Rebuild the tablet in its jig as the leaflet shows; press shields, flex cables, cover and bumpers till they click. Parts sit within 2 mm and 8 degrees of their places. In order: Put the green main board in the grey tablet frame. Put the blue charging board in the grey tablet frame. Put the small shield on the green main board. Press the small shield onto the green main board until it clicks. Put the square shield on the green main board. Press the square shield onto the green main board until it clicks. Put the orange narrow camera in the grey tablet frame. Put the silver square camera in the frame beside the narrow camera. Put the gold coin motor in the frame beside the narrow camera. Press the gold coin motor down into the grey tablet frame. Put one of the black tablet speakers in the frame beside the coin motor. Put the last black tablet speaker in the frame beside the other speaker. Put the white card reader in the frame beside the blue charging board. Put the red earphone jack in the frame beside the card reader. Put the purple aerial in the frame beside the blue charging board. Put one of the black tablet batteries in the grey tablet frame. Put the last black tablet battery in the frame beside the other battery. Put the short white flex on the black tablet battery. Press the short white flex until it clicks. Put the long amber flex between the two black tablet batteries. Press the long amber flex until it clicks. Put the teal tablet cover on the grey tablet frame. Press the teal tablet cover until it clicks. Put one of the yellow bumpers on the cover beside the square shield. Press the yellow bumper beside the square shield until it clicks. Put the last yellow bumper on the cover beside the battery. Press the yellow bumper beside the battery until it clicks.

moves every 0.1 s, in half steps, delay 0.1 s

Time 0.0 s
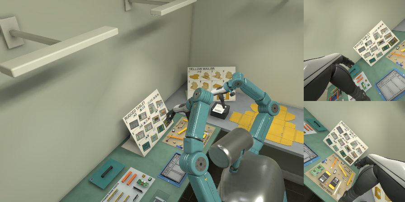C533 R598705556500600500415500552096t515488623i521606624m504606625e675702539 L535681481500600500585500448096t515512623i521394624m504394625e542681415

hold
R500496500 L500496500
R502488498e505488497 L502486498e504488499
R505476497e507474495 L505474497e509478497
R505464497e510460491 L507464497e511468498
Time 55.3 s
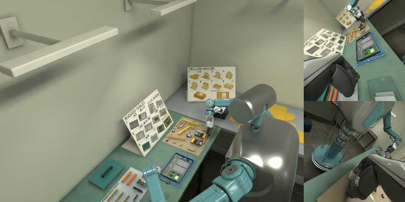C533 R602783576498600495476495403013t517526607i518565608m507544574e664715573 L504766458499600500487500401000t521456580i518453624m506457574e520713367

Rt500504498i501495497
Rm500500497
Rt500505498i501493497m500500497
Rm500500497
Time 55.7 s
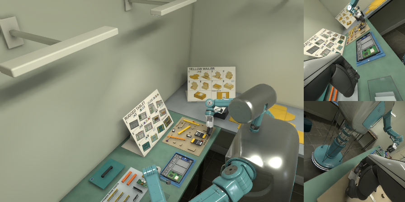C533 R602783576498600495476495403013t518527607i518565608m507544571e664715573 L505766458499600500487500401000t521456580i518453624m506457574e520713367

Rm500500497
Rt500505498m500500497
hold
R500492498m500500497
R498476498
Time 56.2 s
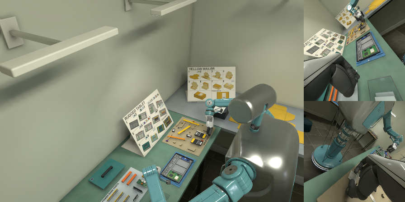C533 R602783576498600495476495403013t518527607i518565608m507544567e664715573 L504766458499600500487500401000t521456580i518453624m506457574e520713367

R488464486m500500497
R468462462500504500500e499486506
R450470437500506500500e491494505
R435480418498506500500e475510502
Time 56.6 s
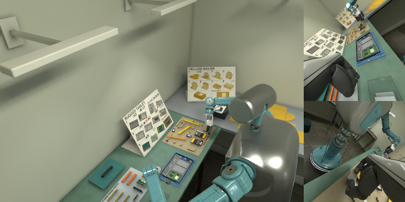C533 R598776571498600496474495403013t518527607i518565608m507544564e664712574 L505766458499600500487500401000t521456580i518453624m506457574e520713367

R425488406498508500500
R419494401498510500500
R420498399500510500500
R420498399500510502500
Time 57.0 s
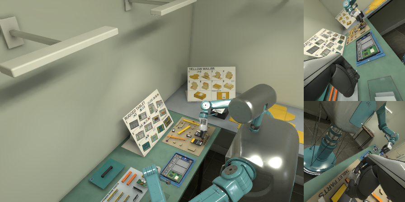C533 R582774551499600495469495405013t518527607i518565608m507544563e654719574 L504766458499600500487500401000t521456580i518453624m506457574e520713367

R421498402500510502500
R421500402498510500500e425530485
R419500401500512500500
R422500400500512502500
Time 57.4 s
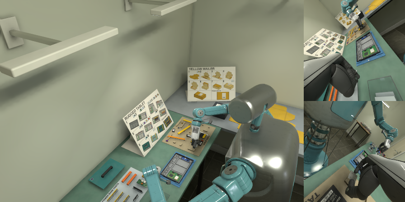C533 R565774530499600495462495408013t518527607i518565608m507544563e638725570 L505766458499600500487500401000t521456580i518453624m506457574e520713367

R422498400500510502500
R421498402500510500500
R419500401500510500500
R421500402500510502500
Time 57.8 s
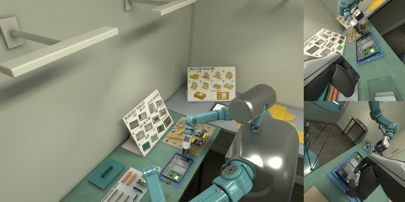C533 R548774509498600496455495411013t518527607i518565608m507544563e619731562 L505766458499600500487500401000t521456580i518453624m506457574e520713367

R423502404500510502500
R428504411500510502500e421504438
R436510420500508502500e435500440
R450516437500506502500
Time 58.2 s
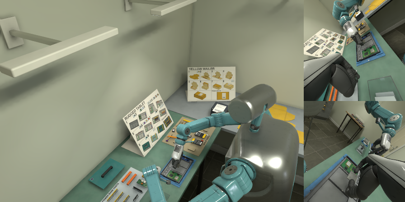C533 R532774490498600496449495414013t518527607i518565608m507544563e603732549 L504766458499600500487500401000t521456580i518453624m506457574e520713367

R465522458500504500500
R483526481
R497522495500502502500
R502512502
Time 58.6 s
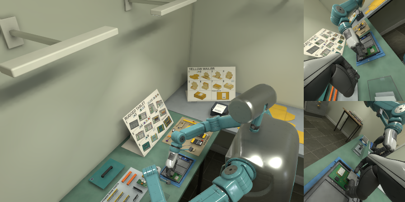C533 R526779482498600496447495415013t518527607i518565608m507544563e599734542 L504766458499600500487500401000t521456580i518453624m506457574e520713367

R502504502
hold
hold
R498504502499498496500
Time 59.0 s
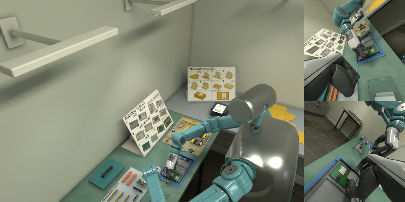C533 R526780482497600496447495416013t518527607i518565608m507544563e599734543 L504766458499600500487500401000t521456580i518453624m506457574e520713367

R496508501497496491500t499505497i500494498m500501499
R496508499497496491500t499504497i500495499
R498506500497496495500t499503498i500496499
R500504500t500501500i501498499m500499501
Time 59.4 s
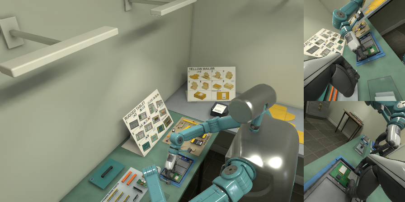C533 R525781482502600494449496414013t517527607i517566609m507545562e597734541 L504766458499600500487500401000t521456580i518453624m506457574e520713367

Rt500499501i500500499m500499501
Rt500498500i500501499
Rt500497500i500502500
Rt500496500i500503500
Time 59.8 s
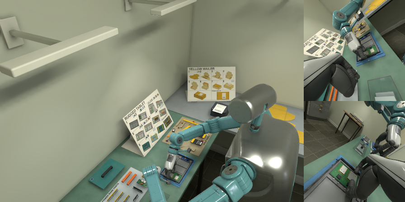C533 R526782482502600493449495414014t517526607i517566608m507544563e598734541 L504766458499600500487500401000t521456580i518453624m506457574e520713367

Rt500495500i500505500
hold
Rt500497500i500504500
Rt500499500i500504500
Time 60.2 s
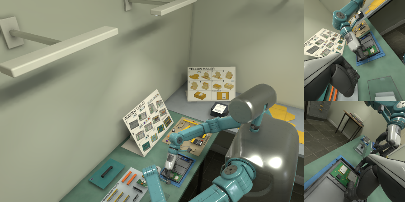C533 R526782482502600493449495414021t517521607i518570607m507544563e598734541 L505766458499600500487500401000t521456580i518453624m506457574e520713367

Ri499503500
hold
Ri499503501
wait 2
R501480504t500505500i500497501m500499511 L512504514
R506460515500504500500 L526510529502500498500
R518456548500512500500t500505500 L539516543509500497500e495514517
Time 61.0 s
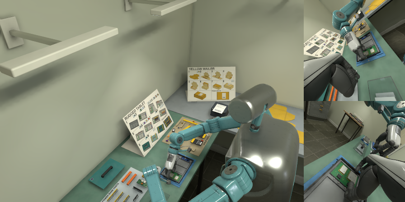C533 R526779483502600493449495414019t517523607i517570608m507543568e598732543 L506767460500600500487500401000t521456580i518453624m506457574e519714369

R533468583500520500500t499500500i500499500 L550522553517500497500
R545480607500526500500t499501499i500498499m500501499 L559524561525500498500
R549488620500530500500t500499500i500499500m500501500 L562526563529500497500
R552494624500532500500 L555522556527500496500
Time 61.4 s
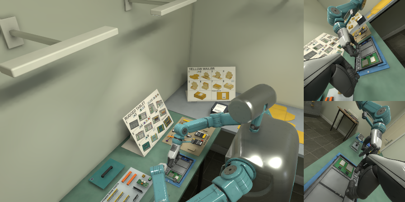C533 R533773501500600493436495423015t517525606i517567607m507543573e613731557 L517771472502599513487513402000t521456580i518453624m506457574e520720372

R552500626500534500500t500502499i500498499m500500499e601484564 L543520544521500497500
R552502626502536502500t500502500i500501500m500500501e600478553 L529518531512500498500
R552500624502538502500i500501500e600476543 L519516519
R552500624500540500500e598474533 L509514508
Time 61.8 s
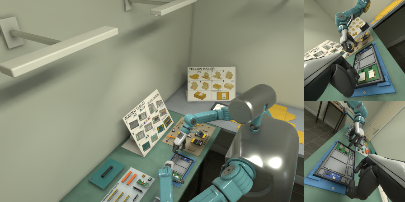C533 R544772527497600494419494442013t517527606i517566607m507544574e634727569 L525775481504597526488526404000t521456580i518452624m506457574e522726375

R552500624500540500500e591470526 L502512502
R550500624502540502500e586466521 L498510500
R552500624502542502500 L500510498
R552500624502542500500 L500510498
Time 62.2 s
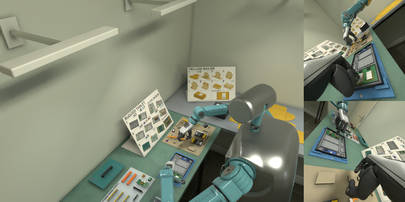C533 R555772554494600495405493468013t517527606i517567608m507544575e653721573 L526777482504596526488526404000t521456580i518453624m506457574e522727375

R552500626502540500500 L500512498i499499500
R550502626502540500500 L500516498
R550502624502538500500 L498520498
R550502624502536500500 L499522496
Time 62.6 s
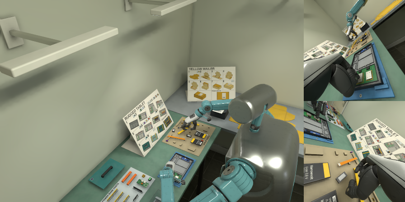C533 R566772580493600498400493497013t517527606i517567608m507544575e664714574 L526778482504596527488527404000t521456580i517454624m506457574e522728376

R548504622502536500500 L499524496
R544508613502534500500
R538514598502532500500 Li499497501
R528520572504528501500
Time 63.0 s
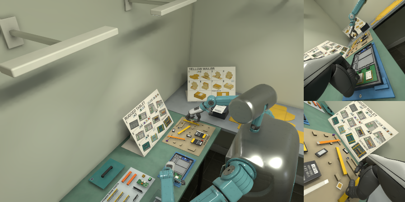C533 R576773604492600501403492522013t517527606i517567608m507544575e668711574 L526778482504596527488528405000t521456580i518454624m506457574e522728376

R518524548502524500500
R508518526502514500500
Li499496501
hold
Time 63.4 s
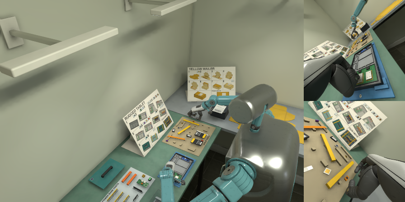C533 R580777613492600503407491536013t517527606i517567608m507544575e668712573 L526778482504596527488528405000t521456580i518454624m506457574e522728375

hold
Li499495502
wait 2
R496502501 L499524496i499495501
Li499495501
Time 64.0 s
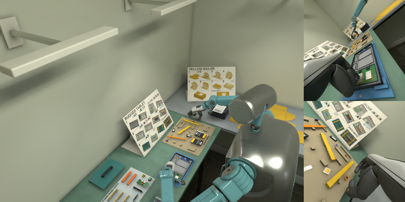C533 R580777613492600503407491535013t517527606i517567608m507544575e668712573 L526778482504596527488528405000t521456580i517453624m506457574e522728375

L499524496i499494502
R500500502
hold
R498504500 L499514496
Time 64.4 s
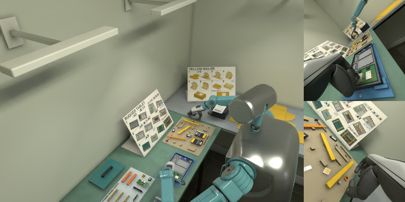C533 R580777613492600503407491535013t517527606i517567608m507544575e668712573 L526778482504596528488528405000t521456580i517453624m506457574e522728375

R496508497 L498496498
R495512493 L491472492492500501500
R495512493 L477448480488500502500i500499500
R497512493 L458444458481500503500i500503499
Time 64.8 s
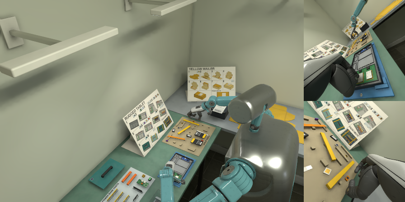C533 R579779613492600503407491535013t517527606i517567608m507544575e668713573 L525774480504597523488524404000t521456580i517448626m506457574e521724374

R499512496 L440458437477500504500i501504499
R498512498 L431474429475500504500
R498512498 L434488432475500502500
R500512498 L447494444482500501500
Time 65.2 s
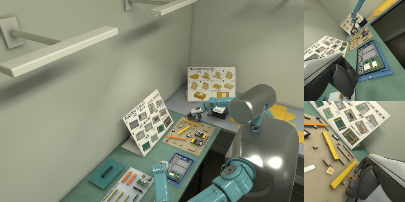C533 R579781612492600503407491535013t517527606i517567608m507544575e667714573 L512766467501600508487508401000t521456580i517452625m506457574e519715369

R500512500 L457498456488500502500
R500508500 L470500471
R500504500 L486502486
hold
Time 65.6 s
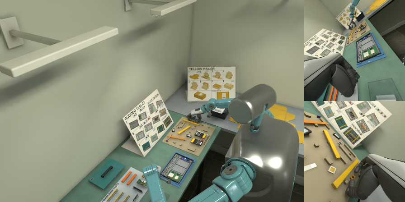C533 R579783612492600503407491535013t517527606i517567608m507544575e667715573 L504766459500600500487500401000t521456580i518452625m506457574e520713367

hold
Rt501505500i501495500
hold
hold
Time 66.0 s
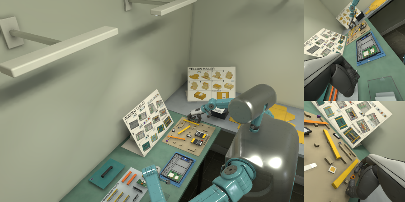C533 R579783612492600503407491535009t518530607i518564608m507544575e667715573 L504766458500600500488500401000t521456580i518452625m506457574e520713367

Rt500502500i500495500
Ri500495500
Rt500501500i500495500
Rt500503500
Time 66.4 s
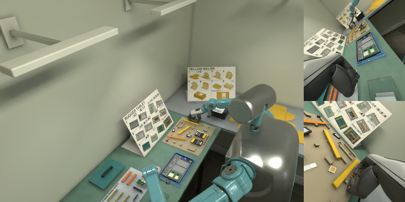C533 R579783612492600503407491535004t518532607i518559608m507544575e667715573 L504766458500600500487500401000t521456580i518452625m506457574e520713367

Rt500500499i500499499
Rt500502498i500497498m500500498
Rt500504497i501495497m500500497
hold
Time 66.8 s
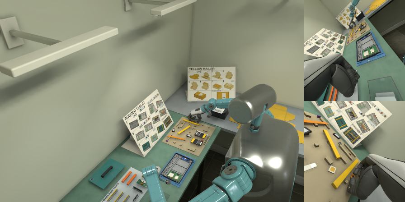C533 R579783612492600503407491535004t518532606i518559608m507544573e667715573 L504766459500600500487500401000t521456580i518452625m506457574e520713367

Rt500506497i501494497m500500497
Rm500500497
Rm500500497
Rm500500497
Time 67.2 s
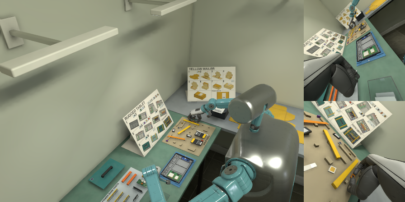C533 R579783612492600503407491535004t518532607i518559608m507544569e667715573 L504766459500600500487500401000t521456580i518452625m506457574e520713367

hold
Rm500500497
hold
R502502500m500500497
hold
Rm500501497
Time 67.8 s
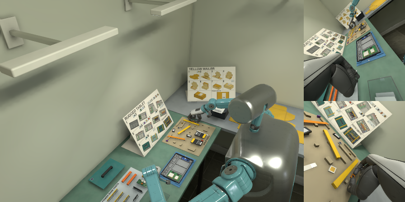C533 R579783612492600503407491535004t518533607i518559608m507544565e667715573 L504766458500600500488500401000t521456580i518452625m506457574e520713367

hold
hold
R500482498
R497464493
R485452471500500500500e507474505
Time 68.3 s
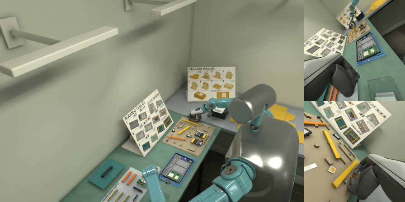C533 R579779611492600503407491535004t518533607i518559608m507545563e668713573 L504766459500600500487500401000t521456580i518452625m506457574e520713367

R471456442498502498500
R458466414 L500500500
R449478394500504500500
R444488385500506502500
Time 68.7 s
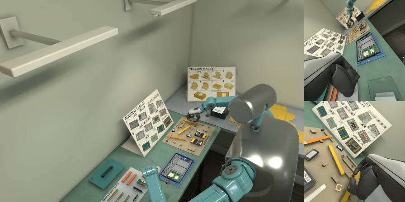C533 R571772595493600503407492537004t518533607i518559608m507545563e667712574 L504766459500600500488500401000t521456580i518452625m506457574e520713367

R443496383500506500500
R443500383500506500500
R442500385500506500500
R445500383498506500500
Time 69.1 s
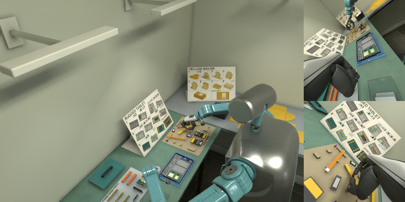C533 R559771570493600504409492541004t518533607i518559608m507545563e657724571 L504766459500600500487500401000t521456580i518452625m506457574e520713367

R445500383498504500500e417556476
R443500383500506500500e410552469
R443500383500506500500
R445500383500506500500
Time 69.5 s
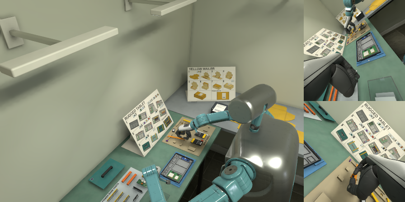C533 R547771546493600504411492545004t518533607i518559608m507545563e638735564 L504766459500600500488500401000t521456580i518452625m506457574e520713367

R445502383500506500500
R442500385500506500500
R443500383500504500500e403522427
R445500383500504500500e408514422
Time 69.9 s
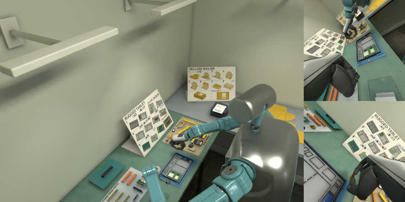C533 R535772521493600504413492549004t518533607i518559608m507545563e617743550 L504766459500600500488500401000t521456580i518452625m506457574e520713367

R444502385500504500500e413508412
R448508390500504500500e426504410
R452512399500504500500e437500414
R463520421500504502500e457500430
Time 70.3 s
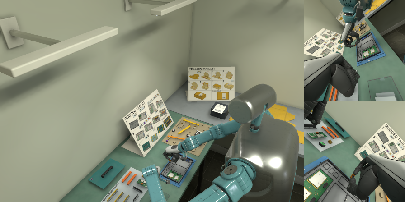C533 R524773498494600504415492552004t518533607i518559608m507545563e601744532 L504766459500600500488500401000t521456580i518452625m506457574e520713367

R473530443e471496453
R487532469500502500500e485494481
R496528489e494494499
R500518500
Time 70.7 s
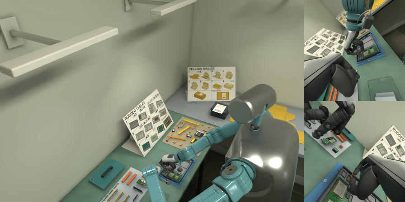C533 R520779490494600505416492553004t518533607i518559608m507545563e597743525 L504766459500600500487500401000t521456580i518452625m506457574e520713367

hold
hold
hold
R498502502503490507500t501504498i501494498
R497504504506482511500i501495498
